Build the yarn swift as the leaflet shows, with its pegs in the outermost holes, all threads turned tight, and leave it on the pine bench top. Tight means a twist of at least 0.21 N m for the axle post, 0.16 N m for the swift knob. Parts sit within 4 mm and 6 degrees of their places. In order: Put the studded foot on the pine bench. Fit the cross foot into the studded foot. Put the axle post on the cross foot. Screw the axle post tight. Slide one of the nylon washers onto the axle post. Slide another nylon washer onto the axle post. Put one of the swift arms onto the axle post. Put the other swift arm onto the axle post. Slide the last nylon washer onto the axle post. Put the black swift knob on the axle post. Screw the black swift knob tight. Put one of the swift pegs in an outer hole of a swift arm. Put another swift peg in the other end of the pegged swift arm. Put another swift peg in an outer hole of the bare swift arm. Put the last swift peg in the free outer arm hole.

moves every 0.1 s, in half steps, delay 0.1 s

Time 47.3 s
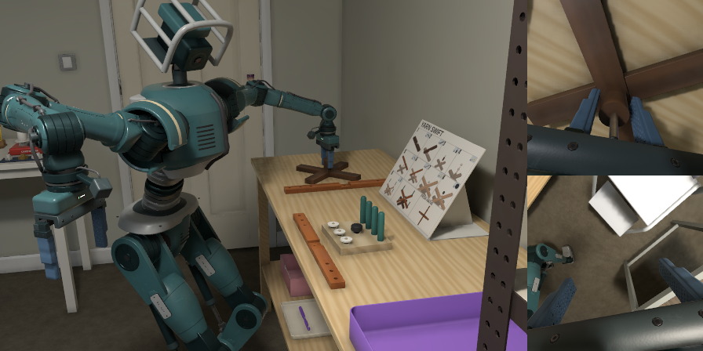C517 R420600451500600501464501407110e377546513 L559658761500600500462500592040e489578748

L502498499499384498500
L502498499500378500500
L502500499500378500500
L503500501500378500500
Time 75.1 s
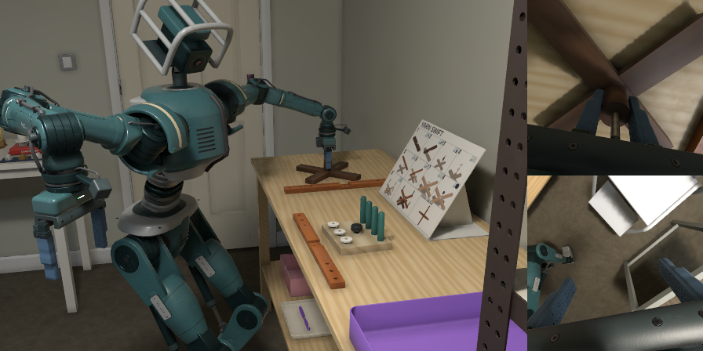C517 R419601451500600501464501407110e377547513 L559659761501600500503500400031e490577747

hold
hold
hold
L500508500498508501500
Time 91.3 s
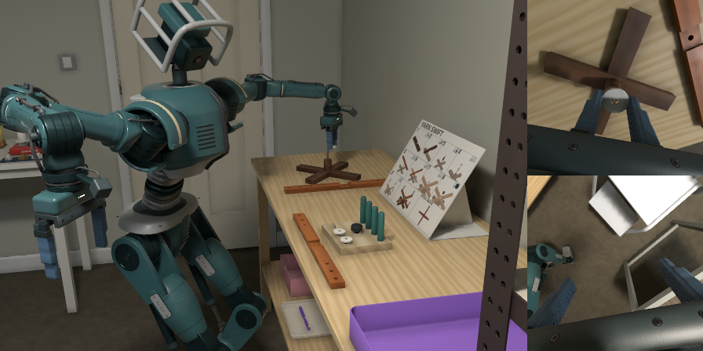C517 R420600451500600501464501407110e377546513 L563639759500600500450500413033e489573747

L499502498500500500500
L499500498
hold
L495502503
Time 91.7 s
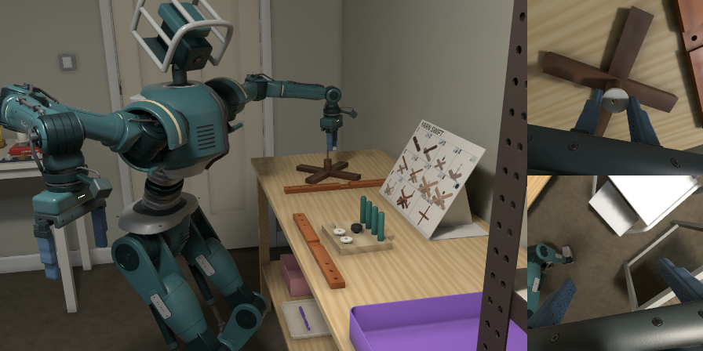C517 R420600451500600501464501407110e377546513 L563640759500600500450500413033e490574747

L488502507
L484504508
L486506507
L489506506
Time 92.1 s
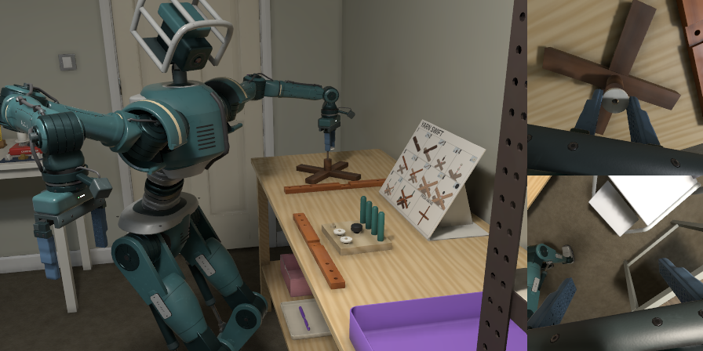C517 R420600451500600501465501407110e377546513 L561640761500600500450500413033e488573748

L493504504
hold
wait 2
L499504503
L497504504
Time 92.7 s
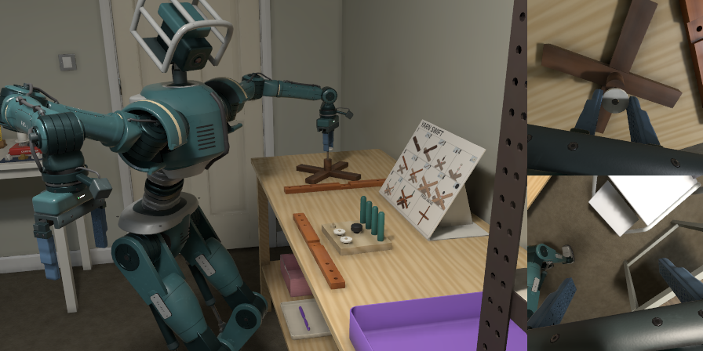C517 R420600451500600501464501407110e377546513 L560640761500600500450500413033e487573748

L497506504
L499508503
L499512503
L501502502500500500500
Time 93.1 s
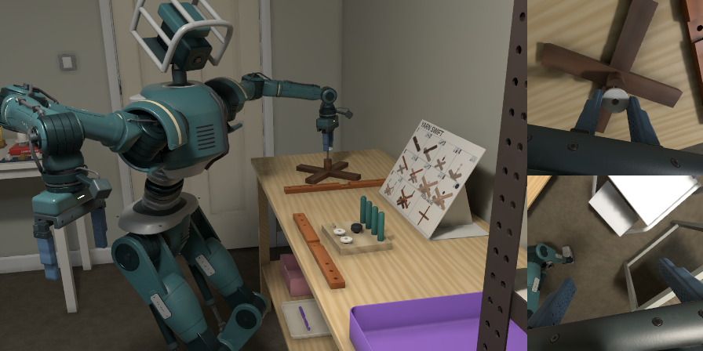C517 R419601451500600501464501407110e377546513 L560640761501600500450500413033e486572748

hold
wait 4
L500500500
hold
L499498498500500496500
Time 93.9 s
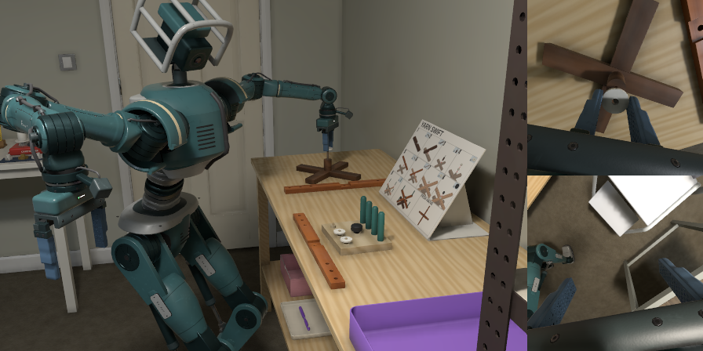C517 R420600451500600501464501407110e377546513 L560641762500600500450500413033e486572748

hold
L500500500
L501502502
L498502501
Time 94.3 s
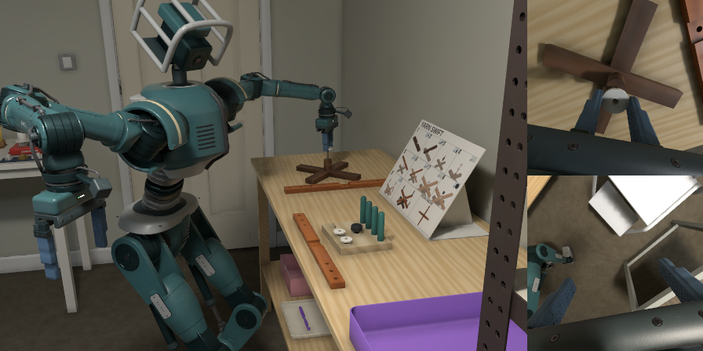C517 R420600451500600501464501407110e377546513 L560640762503600500450501413033e485572749

hold
L497502499
hold
L502502499
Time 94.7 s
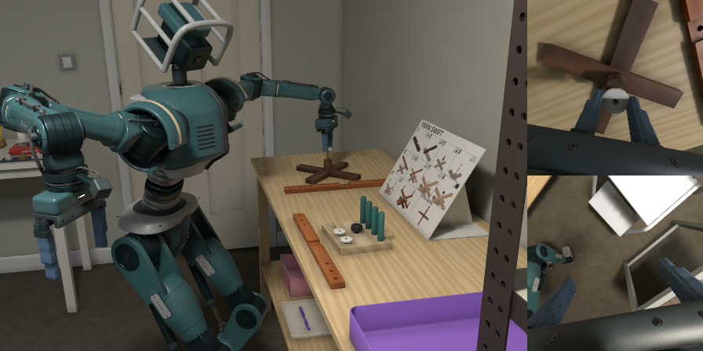C517 R420600451500600501464501407110e377546513 L559641762502600500450501413033e485572749

hold
hold
L503502501501500497500
hold
L500504500
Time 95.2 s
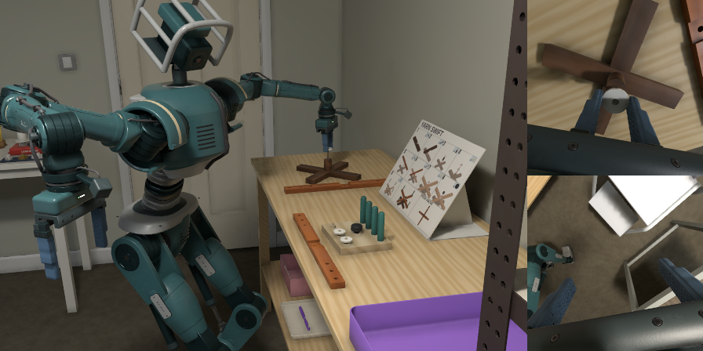C517 R420600451500600501464501407110e377546513 L560641762503600500450502413033e485572749

L498506501
L498508501
L500508500
L500508500
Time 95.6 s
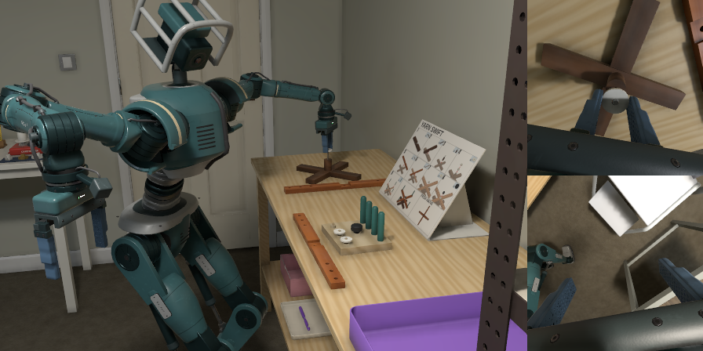C517 R420600451500600500464501407110e377546513 L559642762503600500450502413033e485572749

L500508500
L500508500
L500508500
L500508500
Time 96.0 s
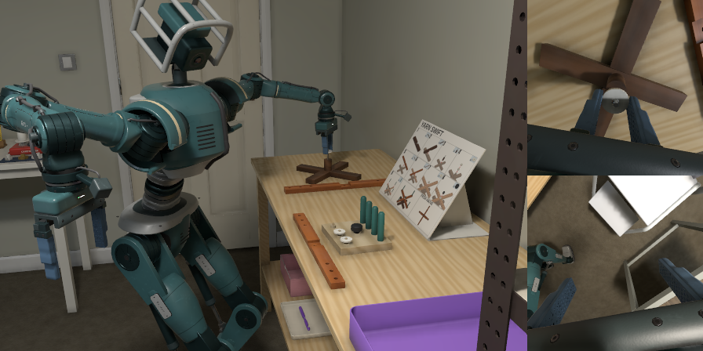C517 R419600451500600501464501407110e377546513 L559644762504600500450502413033e485572749

L502512499
L502502499
hold
hold
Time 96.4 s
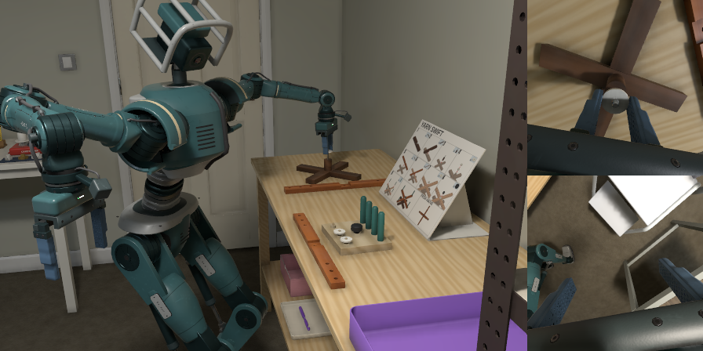C517 R420600451500600501464501407110e377546513 L560644762503600500450502413033e485572749

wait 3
L503500501
L504500500
hold
hold
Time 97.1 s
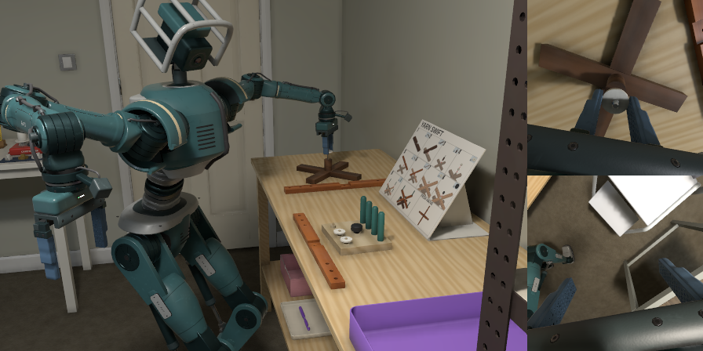C517 R420600451500600501464501407110e377546513 L560644762503600500450502413033e486572748

L500502500
hold
L499502498
L499502498
L499502498
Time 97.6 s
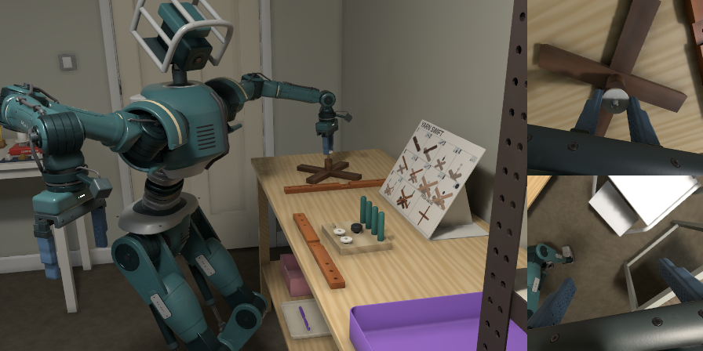C517 R420600451500600500464501407110e377546513 L560644761503600500450502413033e486572748

L502502499
hold
L503502501
hold
L498500501
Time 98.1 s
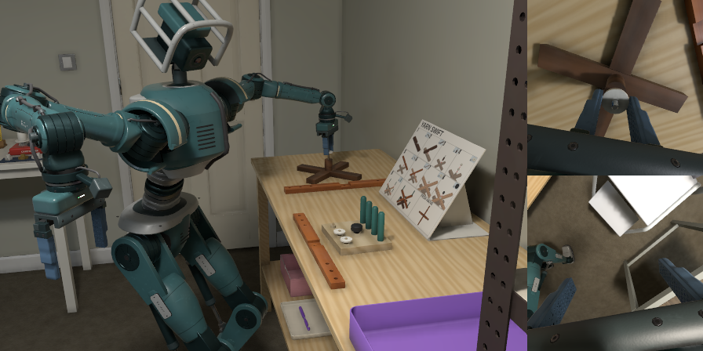C517 R420600451500600501464501407110e377546513 L560644761503600500450502413033e486572748

L498502501
L500504500
L502506499
L502506499
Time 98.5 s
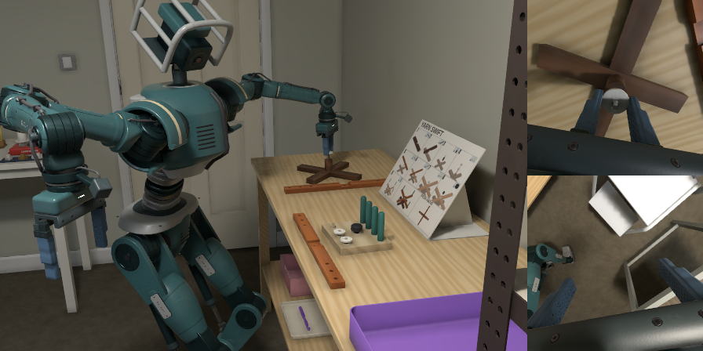C517 R420600451500600501464501407110e377546513 L560645761503600500450502413033e486572748

L500506500
L500508500
L500512500
L500512500
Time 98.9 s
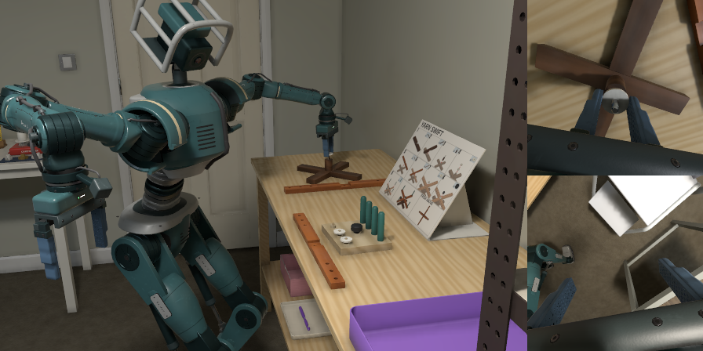C517 R420600451500600501464501407110e377546513 L560646761503600500450502413033e486572748

L500512500
L500512500
L500512500
L500512500
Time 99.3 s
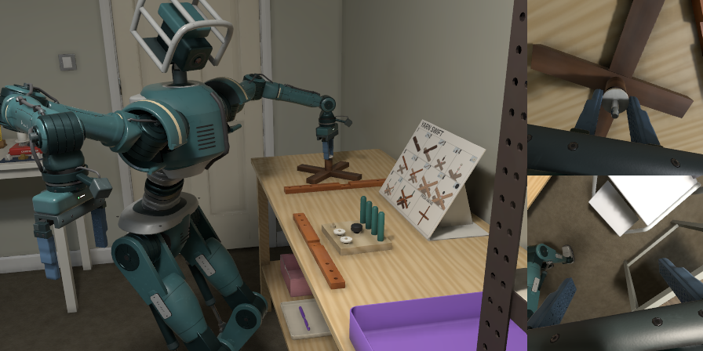C517 R420600451500600501464501407110e377546513 L560649761503600500450502413033e487573748

L500512500
L500510500
L500510500
L500512500
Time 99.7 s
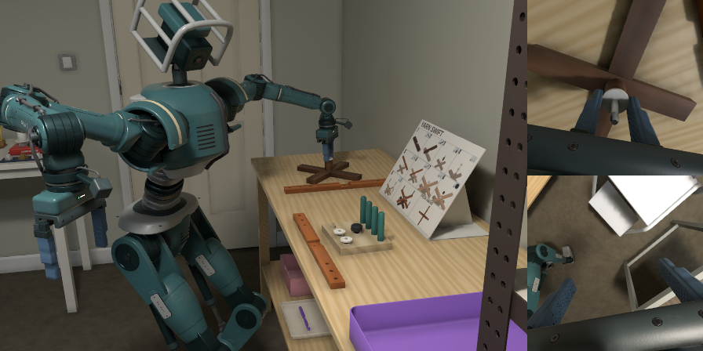C517 R420600451500600501464501407110e377546513 L560651761503600500450502413033e488573748

L500500500
hold
hold
hold
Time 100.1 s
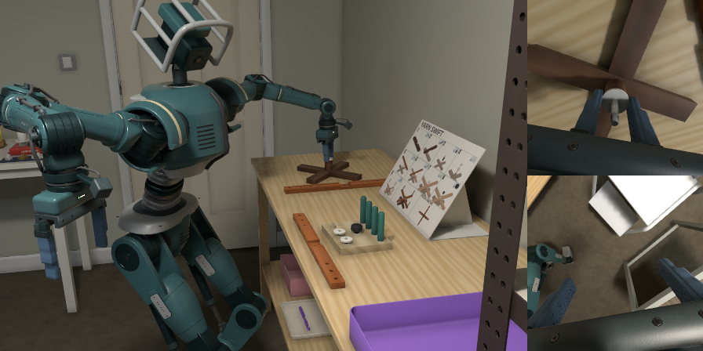C517 R420600451500600501465501407110e377546513 L560652761503600500450502413033e488573748

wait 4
L499500503
L499502503
L497502504
L496502502
L496502500
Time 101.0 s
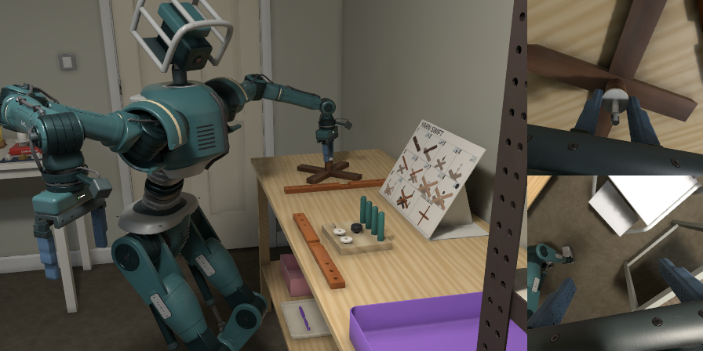C517 R419600451500600501464501407110e377546513 L560652762504600500450502413033e488573748

L496504497
L498504496
L501504497
L504504498
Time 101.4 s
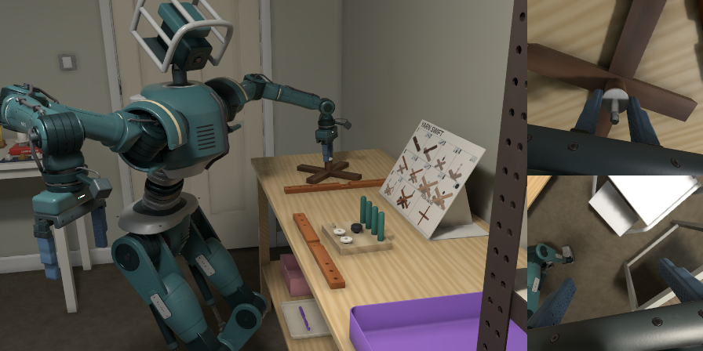C517 R420600451500600501464501407110e377546513 L560652761504600500450502413033e487573748

hold
L503506501
L501508502
L500502500
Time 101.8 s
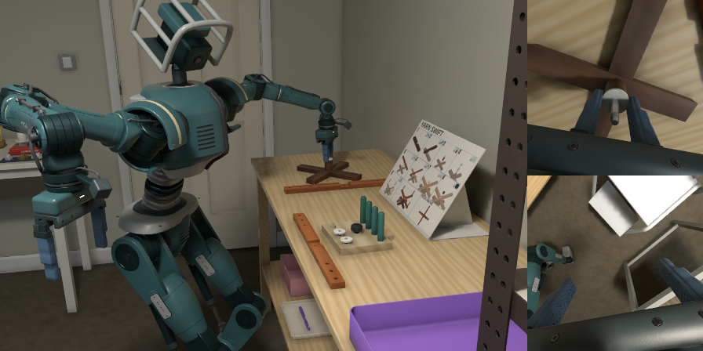C517 R419601451500600501465501407110e377546513 L560652761504600500450502413033e488573748

L503502501
hold
hold
hold
hold
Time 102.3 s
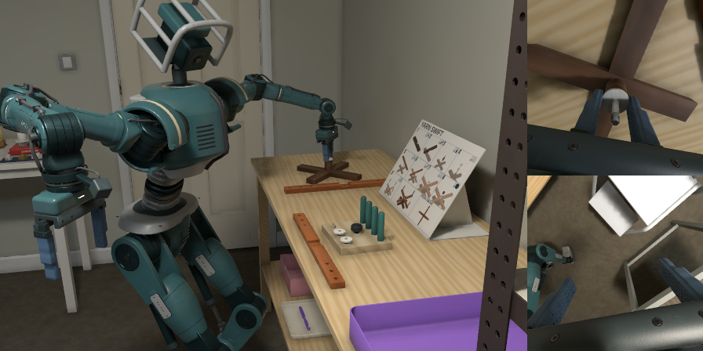C517 R419600451500600501464501407110e377546513 L560652762503600500450502413033e488573748

hold
L503502501
L505502502
L504502503
L501502502
L497502499
L496502497
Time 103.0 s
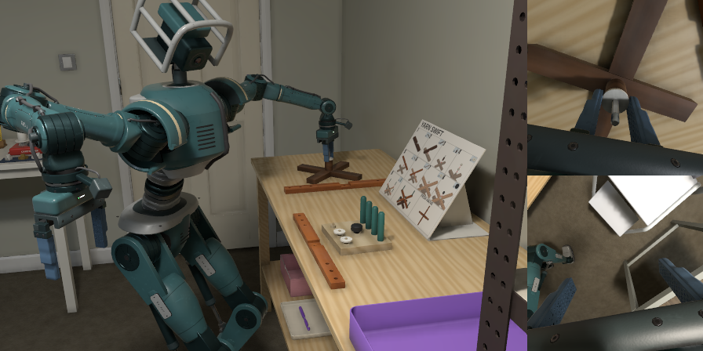C517 R420600451500600501464501407110e377546513 L560652762503600500450502413033e488573748

hold
L500504496
L503504496
hold
L504504498
L503506501
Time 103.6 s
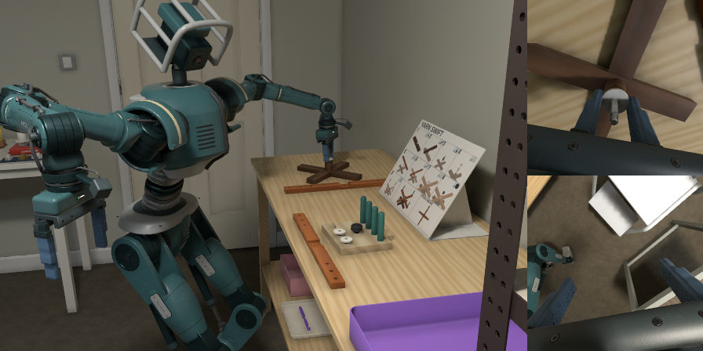C517 R419600451500600501465501407110e377546513 L560652762503600500450502413033e488573748

L503508501
L500502500
L503502501
hold
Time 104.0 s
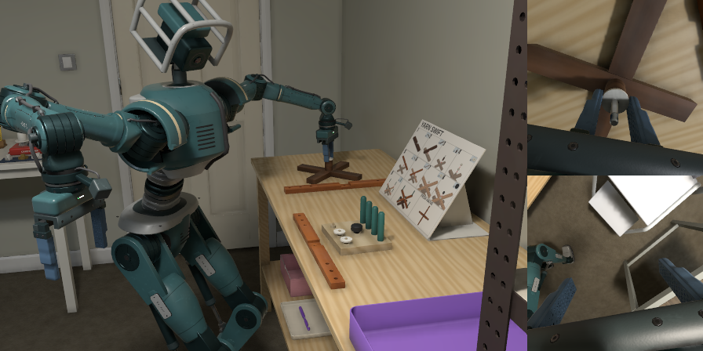C517 R419600451500600501464501407110e377546513 L560652762504600500450502413033e488573748

hold
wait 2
L503502501500500500515
hold
hold
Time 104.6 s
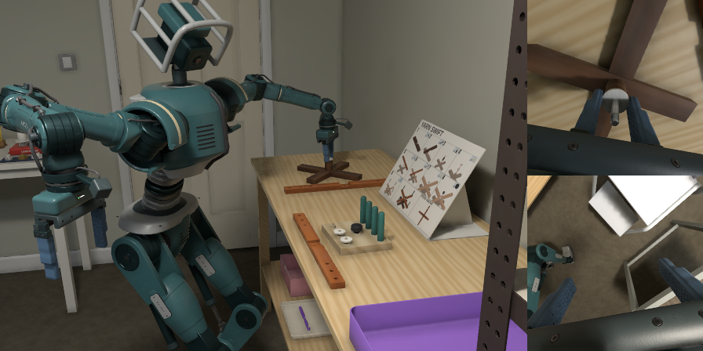C517 R419600451500600501464501407110e377546513 L560652762503600500450502413033e488573748

hold
hold
hold
L500496500
L500492500
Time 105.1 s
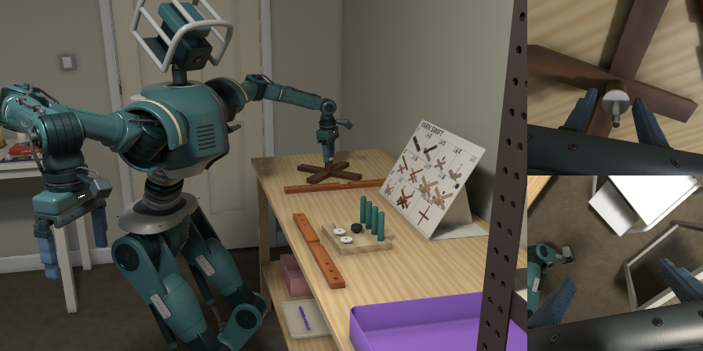C517 R420600451500600501464501407110e377546513 L561652762503600500450502413048e489573748

L500486500
L499480498
L499462494500502500500
L498448479500508500500
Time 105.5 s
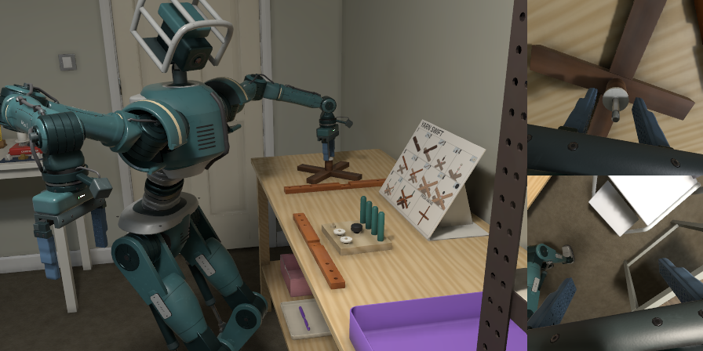C517 R420600451500600500464501407110e377546513 L561649762503600500450502413048e488573748

L497452438500520500500
L494466399501532502500
L494476377501538502500
L492480373499538503500
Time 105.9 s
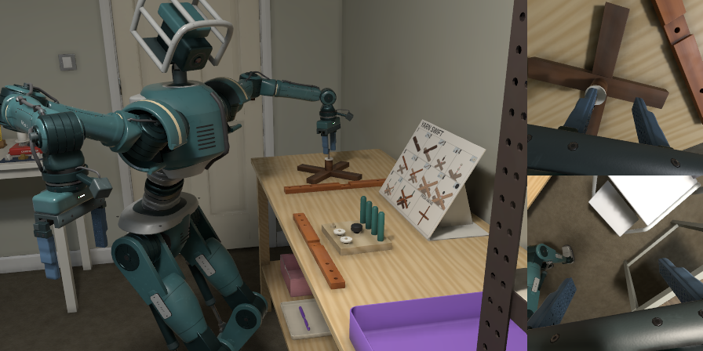C517 R420600451500600500464501407110e377546513 L560640750503600500439502421048e484571749

L491484371498540501500
L489486372498538501500
L487490373501538502500
L485494372501538502500
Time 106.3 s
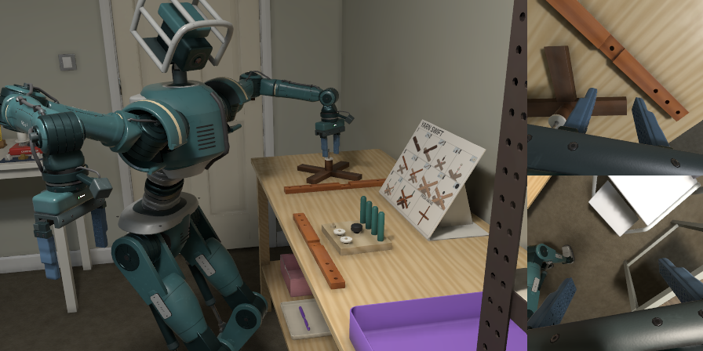C517 R420600451500600500465501407110e377546513 L558636724503600499419502441048e486571748

L484500371498538501500
L482502372498538501500
L478506373501538502500
L477508374501538502500
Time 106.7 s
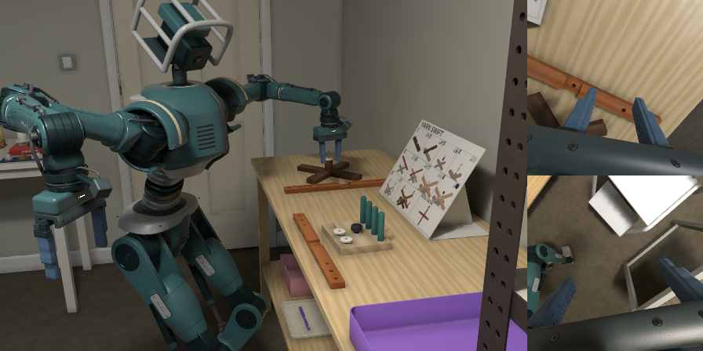C517 R420600451500600500464501407110e377546513 L554635697502600499406501465048e495575745

L477510374498536501500e575528458
L477508372498536501500e582526445
L481508374500538500500e585526435
L483512373501538502500
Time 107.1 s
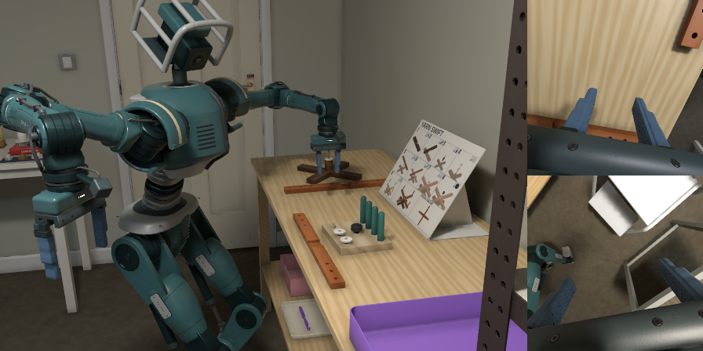C517 R420600451500600500464501407110e377546513 L549637671501600499400501491048e511581736

L489514372500538500500
L494514372500538500500
L499516374498540501500
L504518371498542501500
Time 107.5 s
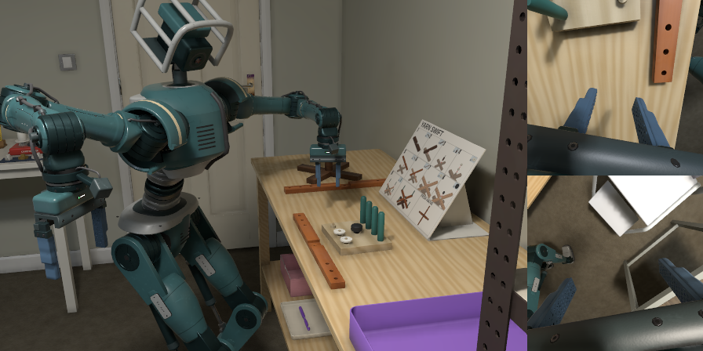C517 R420600451500600500465501407110e377546513 L546640645500600500402500519048e528587718

L510520373500542500500
L512522374500542500500e541510376
L514528377500542500500
L514536386500540500500
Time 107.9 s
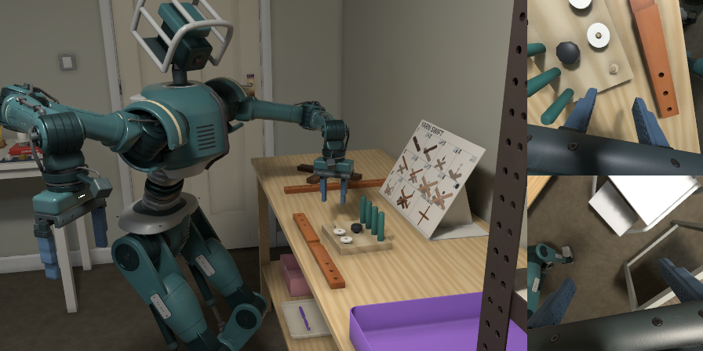C517 R420600451500600500464500407110e377546513 L547644618499600500412499547048e539592693

L511546426500524500500
L506550468
L502536495
L501514502499500498500
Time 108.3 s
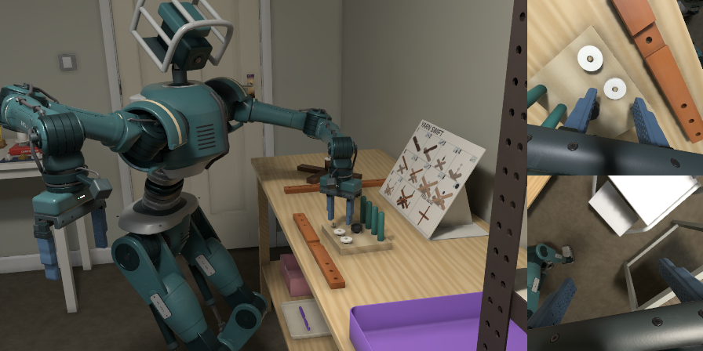C517 R420601451500600501465501407110e377546513 L549652602499600501422499562048e540595676

hold
hold
hold
hold
L500510500
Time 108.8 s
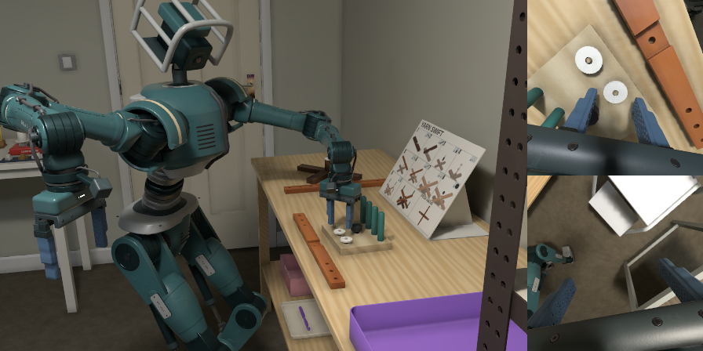C517 R420600451500600500464501407110e377546513 L549654602500600501422500562048e540596677

L500520500498500501500
L500526500
L502522499
L500514500
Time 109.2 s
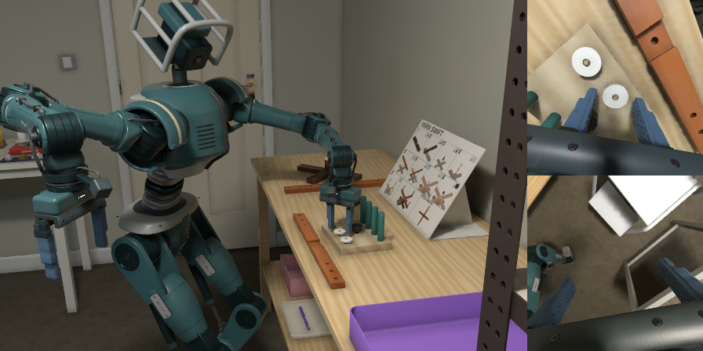C517 R420600451500600500464501407110e377546513 L549658602500600500422500562048e539598677

L500506500
hold
L500500500500500500494
hold
L500500500500500500494
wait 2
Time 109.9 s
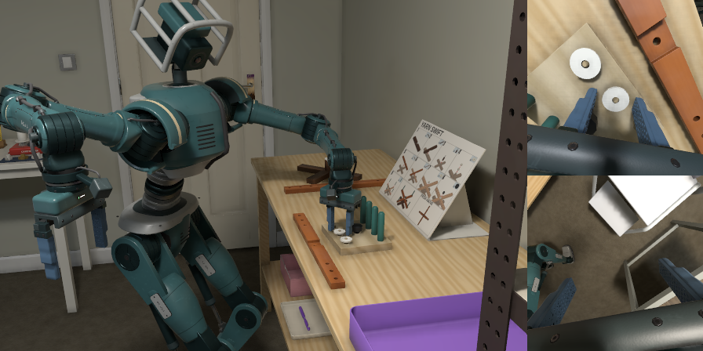C517 R420600451500600501464501407110e377546513 L549659602500600500422500562048e539599677

hold
L500500500500500500494
hold
L500500500500500500494
